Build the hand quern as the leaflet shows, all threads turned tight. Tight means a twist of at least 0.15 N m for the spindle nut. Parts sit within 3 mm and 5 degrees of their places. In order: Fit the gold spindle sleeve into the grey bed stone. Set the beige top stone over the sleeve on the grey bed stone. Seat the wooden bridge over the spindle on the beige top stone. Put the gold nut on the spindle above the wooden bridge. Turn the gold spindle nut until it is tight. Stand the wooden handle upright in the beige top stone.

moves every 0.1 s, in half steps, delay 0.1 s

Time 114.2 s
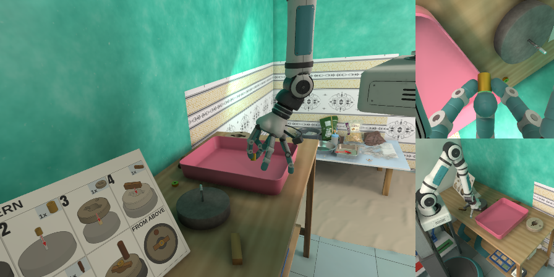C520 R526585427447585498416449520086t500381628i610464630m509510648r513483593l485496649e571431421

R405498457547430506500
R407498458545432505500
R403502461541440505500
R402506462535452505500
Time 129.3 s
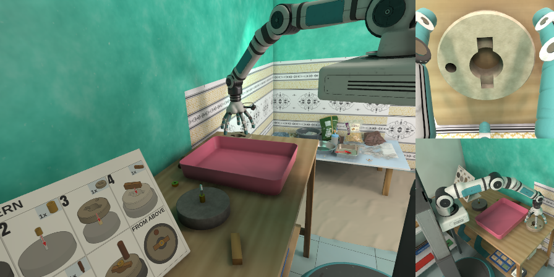C520 R531603562500600500400500491158t500410647i586472646m553573647r447573647l414472647e575481491

R505536493500494500500
R505544496500492500500
R504546498
R503540500
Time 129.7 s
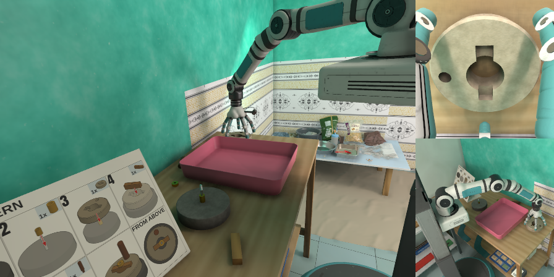C520 R532612561500600500401500486158t500410647i586472646m553573647r447573647l414472647e574489491

R501530498
R501518498
R501508498
hold
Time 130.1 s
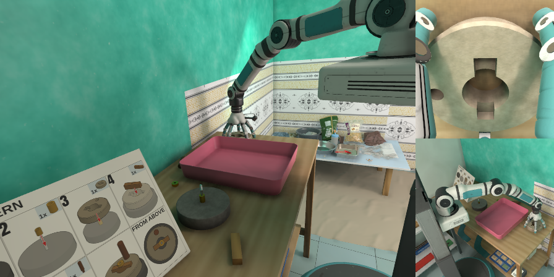C520 R532619561500600500401500486158t500410647i586472646m553573647r447573647l414472647e574495491

hold
Rt500502500i498501500m499498500r501498500l502501500
Rt500505500i495502500m496495500r503496500l505502500
Rt500508500i492503500m495493500r505493500l508503500
Rt500510500i491503500m494492499r506492499l509503499
Ri499500500m497497500r503496500l504501500
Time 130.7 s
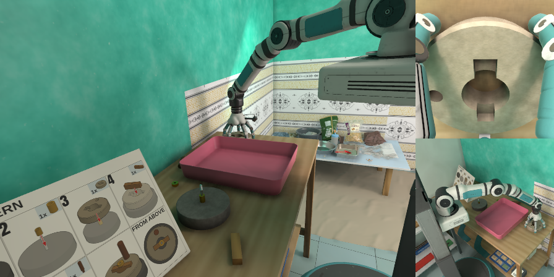C520 R531619561500600500401500486148t500419647i578475647m549567647r452566647l423475647e574495491

Rt500504502i489503503m494491503r506492503l509503503
Rt500518505i468511504m481473505r519474505l530510505
Rt500533503i448517498m468456499r532456499l550516499
Rt500536502i447518497m466454498r534455498l553517497
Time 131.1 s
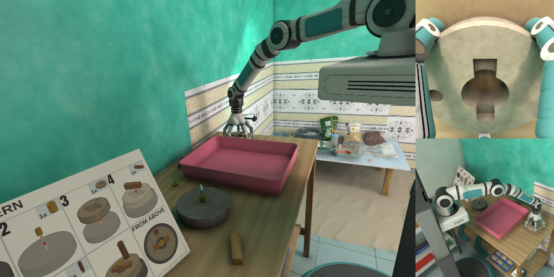C520 R531618561500600500401500486144t500420648i576475648m548565648r452565648l425476648e574494491

Rt500535501m466455497
hold
Rr534455497
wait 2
R501492498
R501482498
R501462498
R500438500
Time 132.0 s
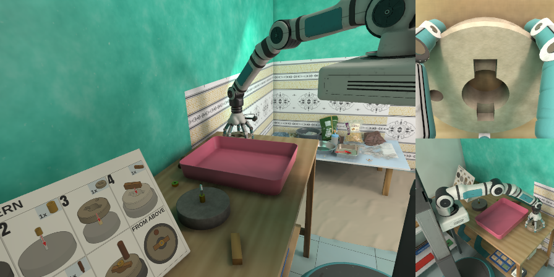C520 R532618561500600500401500486143t500422648i575476648m547565648r452565648l425476649e574491491

R499412502
R501390498
R499380494
R498384486
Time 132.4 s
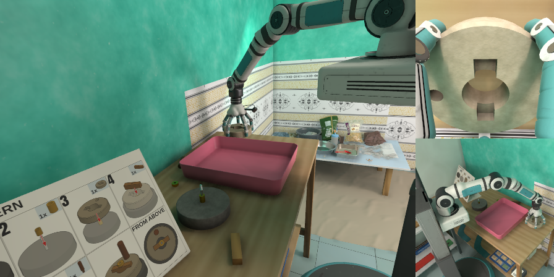C520 R532600561500600501401500486143t500422648i575476648m547565648r452565648l425476649e575473490

R489404460500502500500
R481422437500506500500
R474446415498514499500
R471464406498522499500
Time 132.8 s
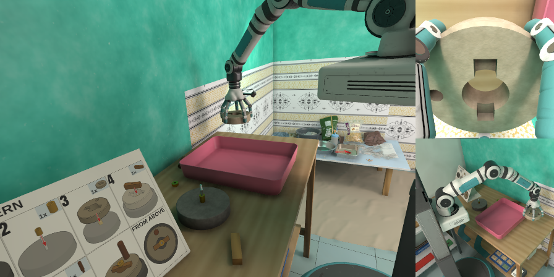C520 R528583551500600501401500490143t500422648i575476648m547565648r452565648l425476649e574455482

R472478402500528500500
R472480402500530500500
R473484400499530502500
R472486402499530502500m465455497r535455497l551517497
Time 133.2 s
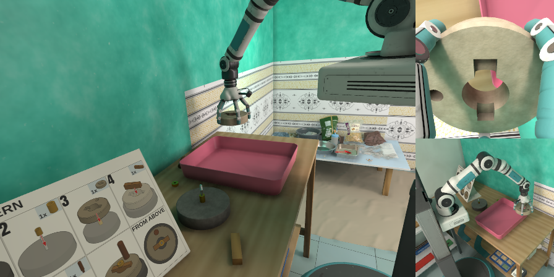C520 R522580529500600501401500511143t500422648i575476648m547565648r452565648l425476649e570444472

R473486403498530499500
R473486403498530499500
R473488400499530502500
R473490400499532502500
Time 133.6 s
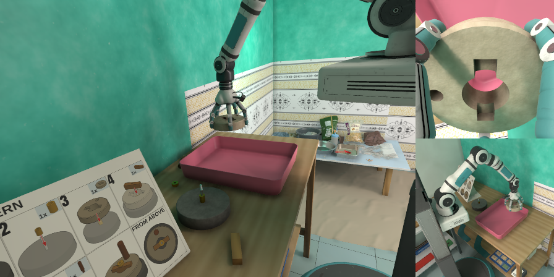C520 R515579508501600501406500534143t500422648i575476648m547565648r452565648l425476649e565438462

R473488403499532502500
R473490403499530502500
R472488404500528500500
R473490403498528499500
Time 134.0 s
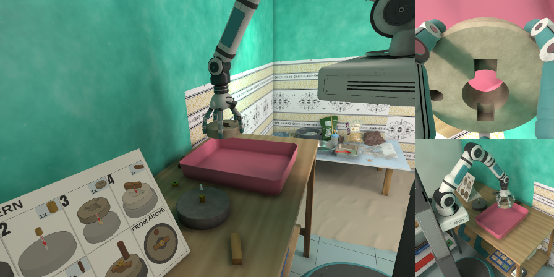C520 R508579486500600501417500555143t500422648i575476648m547565648r452565648l425476649e561435451

R472490402499528502500
R472490402499526502500
R473488403499524502500
R473490403499524502500
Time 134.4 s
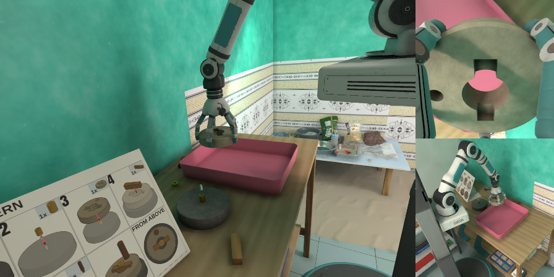C520 R502579464500600501430500571143t500422648i575476648m547565648r452565648l425476649e557433440

R473490403497522500500
R473490403498518499500
R473490403500510500500i448516496r536455496l551518496
R473492403
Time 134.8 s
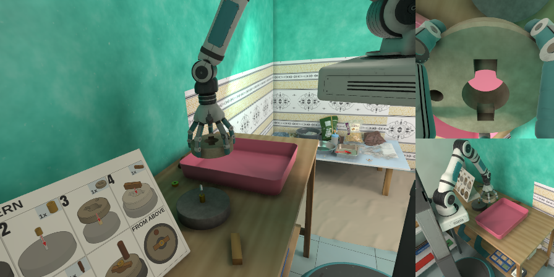C520 R495579442501600501442500581143t500422648i575476648m547565648r452565648l425476649e553433428

R473494403499500502500
R474494405
R476498417
R481506430
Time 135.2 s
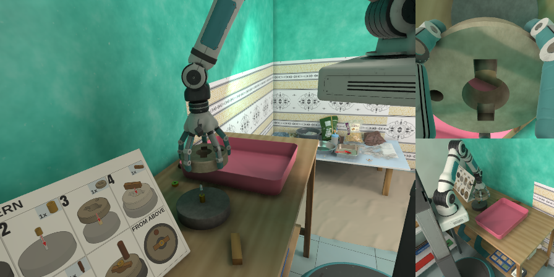C520 R488580421501600501443500582143t500422648i575476648m547565648r453565648l425477649e550436417

R490518456i448517496m463455496
R497526480
R501522496
R503512500
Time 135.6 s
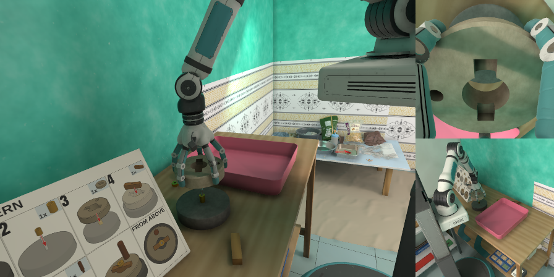C520 R486586413501600501442500582143t500422648i575476648m547565648r453565648l425477649e547441414

R503500500
R504492501
hold
hold
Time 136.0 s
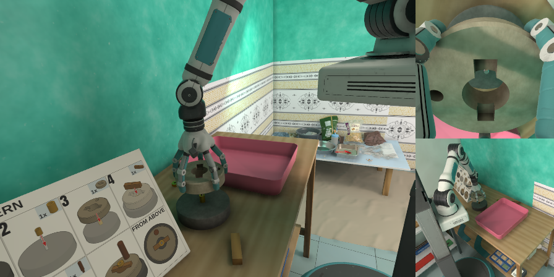C520 R486589413500600500442500582143t500422648i575476648m547565648r453565648l425477649e545443414

hold
hold
hold
R504488501
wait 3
R502498501
R503510502
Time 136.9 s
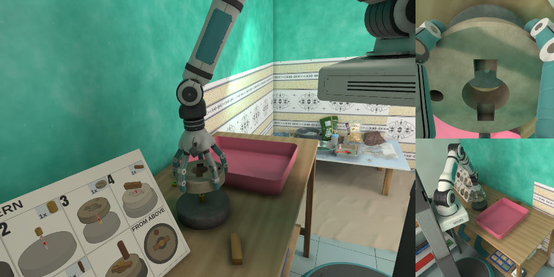C520 R486589413500600500442500582143t500422648i575476648m547565648r453565648l425477649e546442414

R504524501
R503534500
R503538500
R503536500t499533502i449517497m463456497r537455497
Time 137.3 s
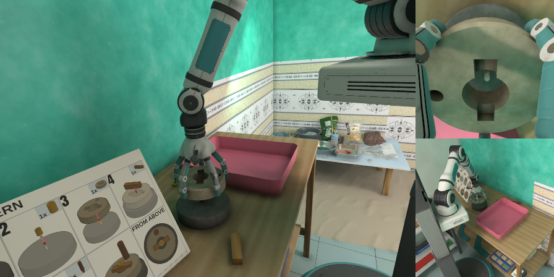C520 R486596413501600500442500582143t500422648i575476648m547565648r453565648l425477649e543448414

R502530501
R504524501
R503510500
R503500500
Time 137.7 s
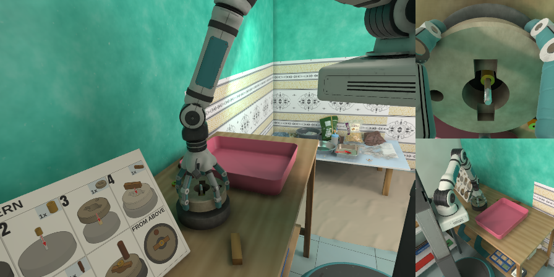C520 R486606413501600500442500582143t500422649i575476648m547565648r453565648l425477649e539456414

R503494500t499533501m462455496
R503494500
R503494500
R503494500
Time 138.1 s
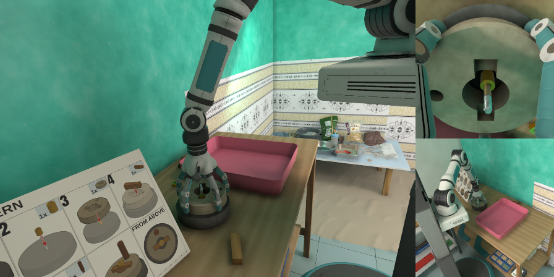C520 R486607413500600500442500582143t500422648i575476648m547565648r453565648l425477649e538457414

R502494501
hold
hold
R504500501t499524502i461513501m471466501r529465501l539514501
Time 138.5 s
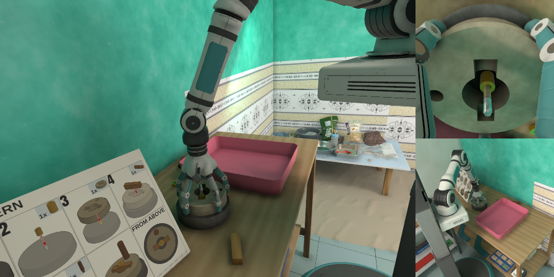C520 R486608413500600500442500582143t500422648i575476648m547565648r453565648l425477649e538457414

Rt500508501i487504502m490488503r510488503l513505502
Rt500499500i500500501m500500501r500500501l500500501
Ri501500500l499500500
Rm500500501r500500501
R503500500t500500501m499500501r500500501l500500501
Rt500498501i502499501m500501501r499501501l498499501
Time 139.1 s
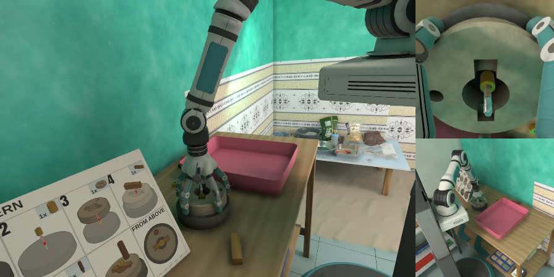C520 R486608413500600500442500582153t500418648i578475648m550569648r449569648l421475649e538457414

Rt500493500i506498500m502503500r498502500l495498500
Rt500492499i507497500m503503500r498503500l494497499
Rt500492498i504498499m503503499r498503499l494497498
Rt500497499m502502499r499503499l497498499
Rt500500499i500500499m500500499l499500499
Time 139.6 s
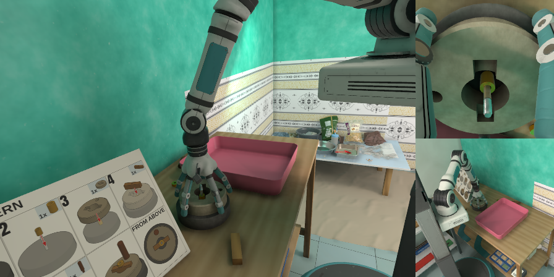C520 R486608413500600500442500582158t500409647i585473647m553573647r447574647l414472647e538457414

Rr500500499
Rt500501500r500499500
Ri501500500
hold
R503494500
R503486500
R503474500
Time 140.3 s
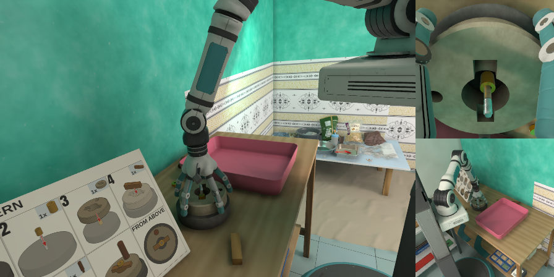C520 R486608413500600500442500582158t500410647i586472647m553573646r447573647l414473647e538456414

R503456500
R503438500500502500500
R504434498499502502500
R508438496
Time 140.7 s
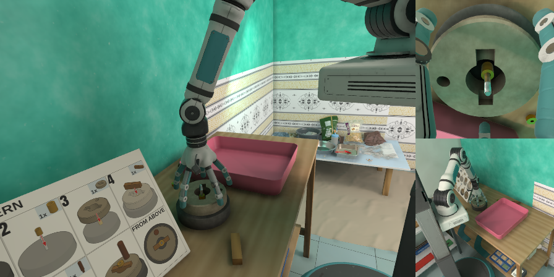C520 R486597413500600500443500582158t500410647i586472647m553573646r447573647l414473647e543447414

R507452497499502502500
R504468498
R503484500
R503492500
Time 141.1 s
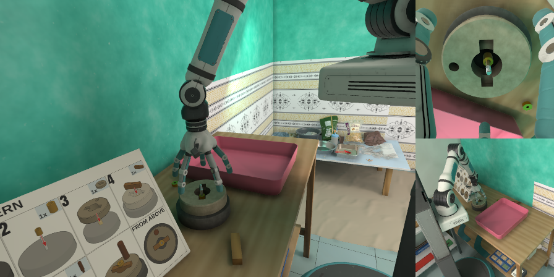C520 R487589413499600500444500583158t500410647i586472647m553573646r447573647l414473647e546442414

hold
R503498500
Rt500491495i508497495m498498500r500500499l501500499
Rt500477485i514495492m495492502r507491503l507502502
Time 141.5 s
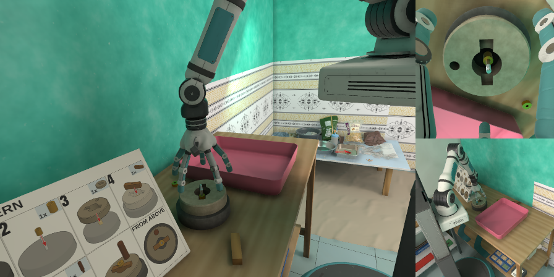C520 R487588412499600500444500583158t500408646i587472646m552572646r447573647l415473647e546442414

Rt500475483i516495491m494492502r512484505l508502502
Rt500481486i516495490m494492502r512484505l509503502
Rt500491492i513496490m495493501r512484503l507502501
Ri510497492m495494501r512484502l507502501
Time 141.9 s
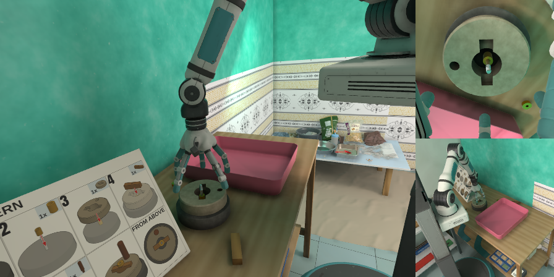C520 R487588412499600500444500583158t500382628i606466635m545563649r460556652l424476649e546442414

Ri506498494m496494500r512484501l506502500
Rm496495500r511484500l506502500
Rm497495499r511484498l506502499
Rm497495499r511484497l506502499
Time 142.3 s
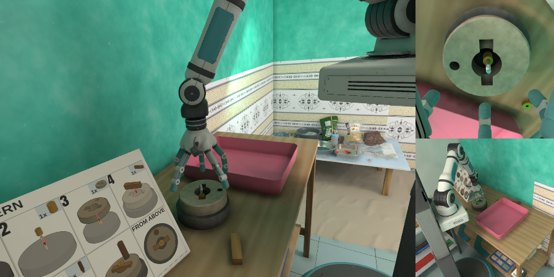C520 R487588412499600500444500583139t500382627i610464630m541556649r473537652l432478649e546442414

Rm497495499r511485496l506502499
Rm497495499r511485495l506502499
Rm497497499r511486494l506502499
Rr510486492
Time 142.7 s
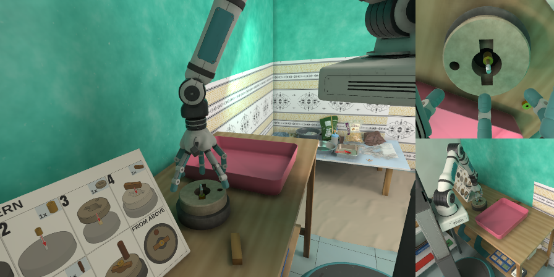C520 R487588412499600500444500583120t500382627i610464630m537550647r486519647l439480647e546442414

R507498493r510486491
R513498485500506503500r509487491
R524498473496522509500r509488490
R533498464491538516500r509488489
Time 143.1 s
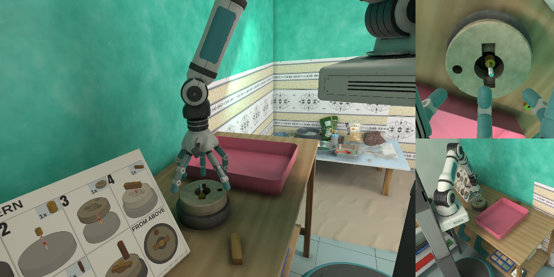C520 R489589409496600499450499587106t500382627i610464630m536550647r498503636l442481647e547440413

R536498459488554524500r508489488
R534500458488564528500r507490487
R529500466489552522500r507491487
R523500475491534516500r506491486
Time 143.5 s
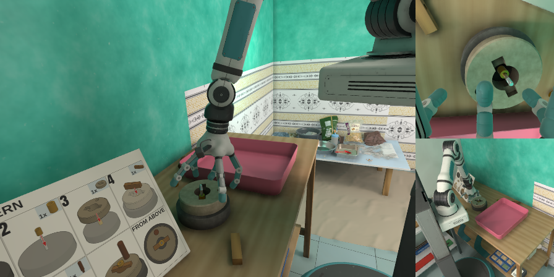C520 R496589401477597496489502599112t500382627i610464630m536550647r507490621l442481647e552435408

R519500479494526513500r506492486
R518500481492526511500r504494487
R518500478492526511500r503497490
R525502471487532515500r501499492
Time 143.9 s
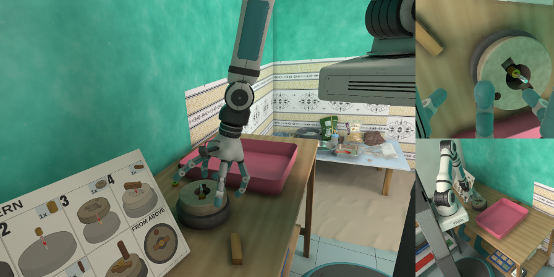C520 R499589396468595497510507599118t500382627i610464630m536550647r513483606l442481647e553434404

R536504459479544522500r500500493
R543508450476552527500r500500494
R545514444475554532500r500500494
R547518440475554536500r500500494
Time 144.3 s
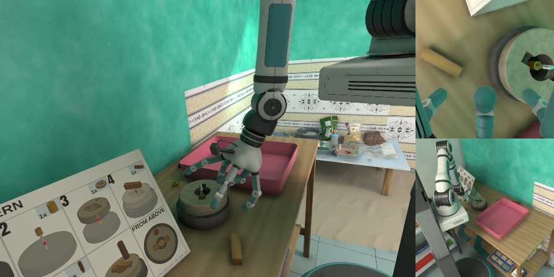C520 R506591385449586497541528587118t500382627i610464630m536550647r513483598l442481647e554436393

R549526441474548543500
R546534445475540546500
R538542453477532543500
R530544465480522535500
